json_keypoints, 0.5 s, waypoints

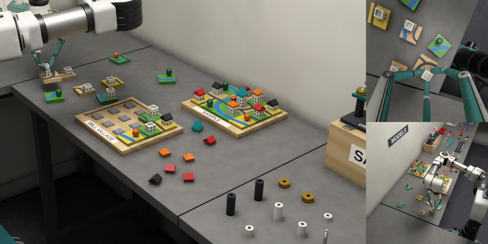R 362 65 82, 0 1 -100, -98 20 1, 20, tips 0 -15 199, 15 8 199, -15 8 199. Base. Camera -401 -1537 833, 56 67 -48, 77 -63 1
{"arm": {"points": [362.6, 64.3, 201.5, 381.9, 60.9, 81.4, 342.4, 69.0, 81.6], "thumb": [0.0, -15.3, 198.7], "index": [15.5, 8.1, 198.9], "middle": [-15.2, 7.6, 199.1]}, "base": [0.0, 0.0, 0.000]}

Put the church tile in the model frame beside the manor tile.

{"arm": {"points": [386.2, -65.1, 230.3, 395.5, -73.2, 110.2, 375.7, -56.8, 110.4], "thumb": [0.0, -10.2, 197.2], "index": [6.8, 4.5, 196.4], "middle": [-5.7, 3.9, 196.7]}, "base": [0.0, 0.1, 0.000]}
